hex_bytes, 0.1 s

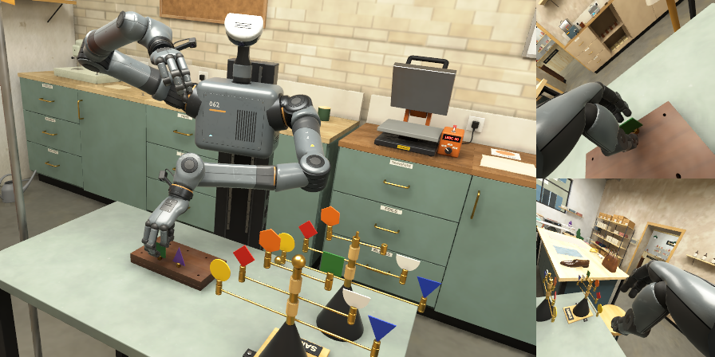R -181 176 996, 39 85 -35, 16 -44 -88, 46, tips 17 16 123, 26 78 124, 6 78 124, -13 40 67. L -229 576 962, 0 100 0, 42 0 91, 32, tips 17 -23 124, 26 -71 124, 6 -71 124, -13 -40 66. Camera 645, 3 35 94, 100 -10 0

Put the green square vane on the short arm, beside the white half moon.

80080080080080080083D8008008008008008008008008008008008007FB8008067F87F8809AAF800800800800800800800800800800800800
